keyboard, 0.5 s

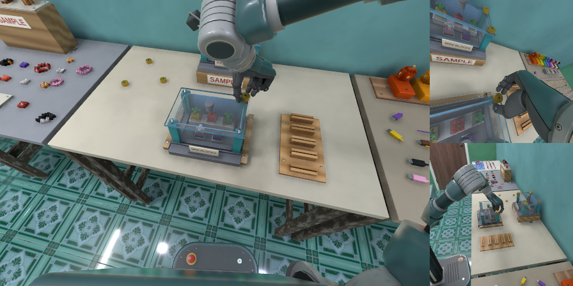R 82 329 371, 0 100 -1, 78 1 63, 29, tips 15 24 125, 25 67 126, 7 68 125, -10 42 57, -22 41 52. Base. Head 2 57. Camera 454, 0 84 55, 100 0 0

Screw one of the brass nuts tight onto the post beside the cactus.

> f1 s1 i1 q55 z2 thumb 0 1 0 index -1 0 0 middle -1 -1 0 ring 0 0 3 little 1 -2 5
